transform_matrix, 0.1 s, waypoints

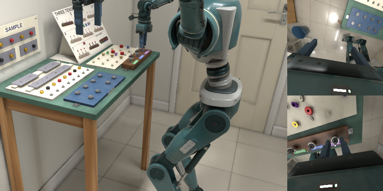R 392 -263 927, 0 0 -100, -5 -100 0, 31. L 333 464 1205, 0 0 -100, 0 -100 0, 110. Base. Camera -126 1332 1466, 26 -85 -45, -95 -32 5
right matrix: 0.999 -0.054 0.001 0.392 -0.054 -0.999 -0.002 -0.263 0.001 0.002 -1.000 0.927; gripper: 0.031
left matrix: 1.000 0.002 0.001 0.333 0.002 -1.000 0.000 0.464 0.001 0.000 -1.000 1.205; gripper: 0.110
base: 0.000 0.000 0.000

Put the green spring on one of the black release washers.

right matrix: 0.980 -0.197 0.001 0.411 -0.197 -0.980 -0.001 -0.257 0.001 0.000 -1.000 0.957; gripper: 0.020
